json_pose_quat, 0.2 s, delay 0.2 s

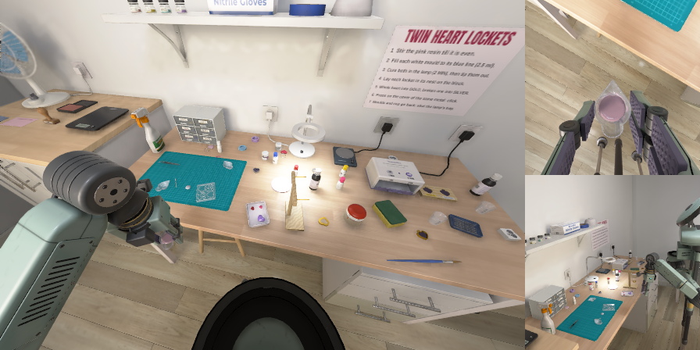R 418 256 162, 16 6 -98, 36 -93 0, 41. Base. Head 4 45. Camera 237 6 575, 70 5 -71, 7 -100 0
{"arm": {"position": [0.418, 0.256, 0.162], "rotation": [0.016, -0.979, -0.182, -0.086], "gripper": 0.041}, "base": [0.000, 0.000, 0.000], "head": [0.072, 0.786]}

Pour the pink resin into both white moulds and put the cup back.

{"arm": {"position": [0.418, 0.255, 0.162], "gripper": 0.039}, "base": [0.011, -0.068, -0.013]}
